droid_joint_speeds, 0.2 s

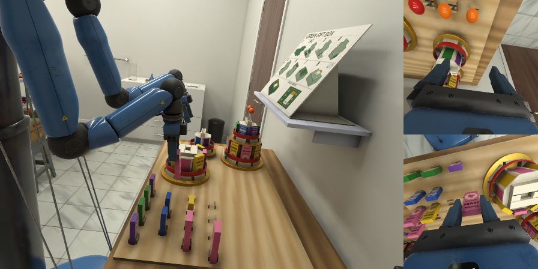R joints -29 4 115 -1 -113 40, 415 -35 167, 10 5 -99, 19 98 6, 43. L joints 34 14 99 17 -96 -43, 525 434 166, 39 -9 -91, 24 97 0, 92. Torso joints 801. Base. Camera 339 -821 523, 20 92 -33, 98 -17 11

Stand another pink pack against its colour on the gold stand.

[-0.61, 0.05, -0.01, 0.01, -0.01, 0.61, 0.57, 0.00, 0.00, 0.01, 0.00, 0.00, 0.00, 0.02, 0.000, 0.000, 0.000, 0.00]
